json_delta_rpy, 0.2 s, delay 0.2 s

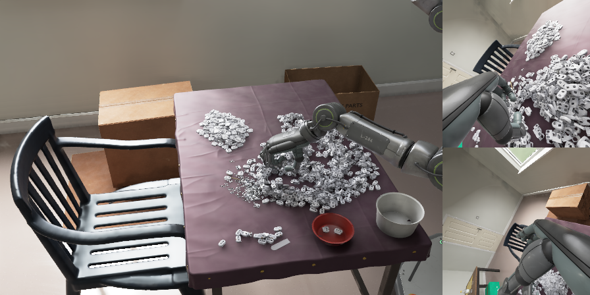R 732 2 547, -8 99 -12, 93 3 -37, 114, tips 18 -13 147, 25 124 148, 5 125 149, -15 125 145, -33 123 122. L 629 363 45, 1 16 -99, -95 -31 -6, 14, tips 20 -33 128, 21 -78 130, 7 -52 89, -12 -48 79, -26 -46 71. Camera 109 1273 921, 50 -62 -60, -79 -61 -3

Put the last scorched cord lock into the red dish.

{"left": {"position": {"x": 0.2, "y": 0.1, "z": -4.3}, "grip": 0.11, "thumb": {"thumb_x": -0.7, "thumb_y": 0.1, "thumb_z": -0.3}, "index": {"index_x": -0.7, "index_y": -1.9, "index_z": -0.2}, "middle": {"middle_x": 1.0, "middle_y": 0.0, "middle_z": 1.0}, "little": {"little_x": 0.0, "little_y": 0.0, "little_z": 1.0}}}
